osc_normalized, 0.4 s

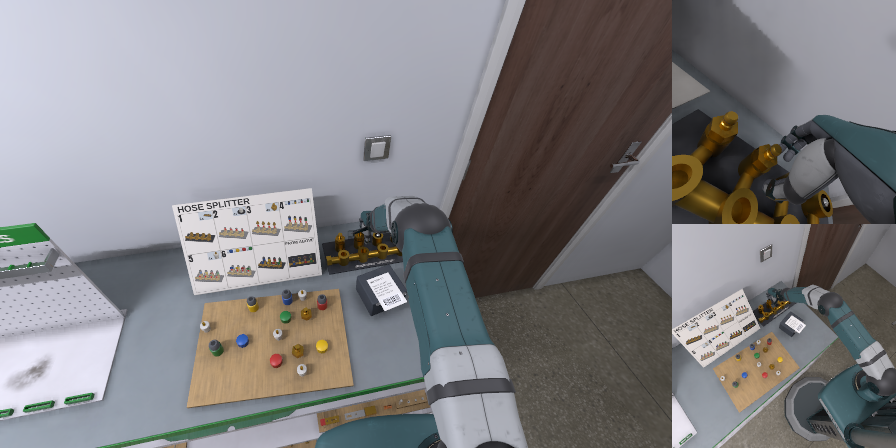R 781 52 69, 5 0 -100, 100 5 5, 40, tips 15 20 124, 24 76 125, 6 73 125. Base. Camera 19 170 928, 69 -1 -72, -2 -100 0

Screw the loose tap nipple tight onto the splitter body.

[0.037, 0.146, 0.001, 0.004, 0.002, 0.044, 0.18, 0.000, 0.000, 0.000, -0.001, 0.000, 0.001, 0.000, 0.000, 0.000, -0.001, 0.000, -0.002]
